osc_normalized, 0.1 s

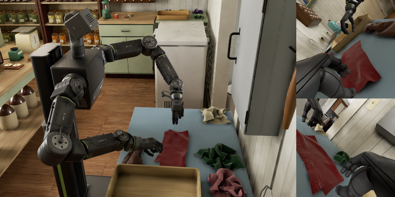R 437 -217 838, 40 18 -90, 82 37 44, 26, tips 12 20 104, 20 58 105, 6 59 105, -8 34 56, -18 33 50. L 513 71 827, 3 -24 -97, -10 97 -24, 30, tips 12 -18 104, 20 -60 105, 5 -61 106, -8 -34 56, -18 -33 50. Base. Camera 561 -1253 1675, -13 87 -47, 99 13 -3

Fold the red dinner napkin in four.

[0.009, 0.021, 0.001, -0.007, 0.008, 0.014, 0.36, 0.000, 0.000, 0.000, 0.000, 0.000, 0.000, 0.000, 0.000, 0.000, 0.000, 0.000, 0.000, 0.000, 0.000, 0.000, 0.006, 0.018, 0.007, 0.001, 0.001, 0.007, 0.27, 0.000, 0.000, 0.000, 0.000, 0.000, 0.000, 0.000, 0.000, 0.000, 0.000, 0.000, 0.000, 0.000, 0.000, 0.000, 0.000, 0.000, 0.000]
